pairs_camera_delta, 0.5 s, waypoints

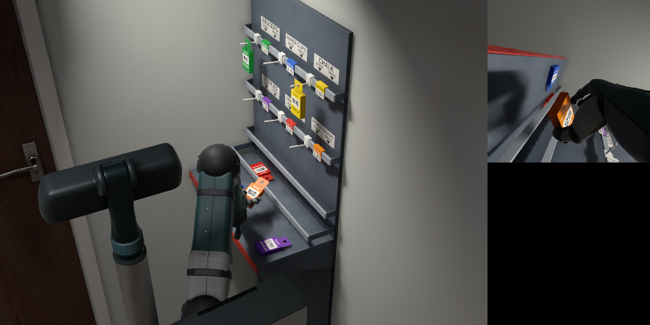R 23 105 1921, 66 -4 75, -69 -43 58, 32, tips 15 15 124, 15 78 125, 6 45 63. Base. Camera 1287, -3 -82 -57

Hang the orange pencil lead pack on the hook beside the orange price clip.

position x=+67 y=-34 z=-80 rotation rx=+20.5 ry=+17.9 rz=-20.2 grip=-15 thumb thumb_x=+1 thumb_y=+14 thumb_z=-2 index index_x=+1 index_y=-14 index_z=-2 middle middle_x=+0 middle_y=+0 middle_z=+0 | base forward=+0 left=+0 turn_left=+0.0
